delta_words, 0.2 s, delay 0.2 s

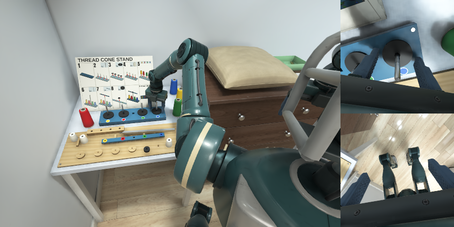R 446 353 400, 0 100 0, 87 0 -50, 110. L -53 609 732, 0 100 0, 94 0 -34, 66. Base. Camera 1417, 3 66 75, 100 -4 0

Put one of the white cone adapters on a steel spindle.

R right 0 L right 24 up 52 near 34 ccw 5 B500500500
